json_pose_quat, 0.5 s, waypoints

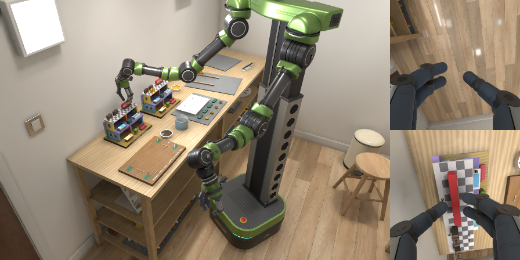R 657 -537 1047, -2 8 -100, -49 87 8, 21, tips 0 -19 145, 12 18 146, -12 19 146. L 675 440 1043, 0 0 -100, -19 98 0, 23, tips 0 21 146, 12 -20 147, -12 -20 146. Base. Camera 1138 1054 2000, -43 -68 -59, -85 52 1
{"right": {"position": [0.657, -0.537, 1.047], "rotation": [0.001, 0.252, -0.967, -0.041], "gripper": 0.021, "thumb": [0.000, -0.019, 0.145], "index": [0.012, 0.018, 0.146], "middle": [-0.012, 0.019, 0.146]}, "left": {"position": [0.675, 0.440, 1.043], "rotation": [0.000, -0.097, 0.995, 0.001], "gripper": 0.023, "thumb": [0.000, 0.021, 0.146], "index": [0.012, -0.020, 0.147], "middle": [-0.012, -0.020, 0.146]}, "base": [0.000, 0.000, 0.000]}

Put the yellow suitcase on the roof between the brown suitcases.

{"right": {"position": [0.580, -0.586, 1.092], "rotation": [0.002, 0.123, -0.992, -0.010], "gripper": 0.023, "thumb": [0.000, -0.021, 0.146], "index": [0.012, 0.020, 0.147]}, "left": {"rotation": [0.001, -0.097, 0.995, 0.001]}}
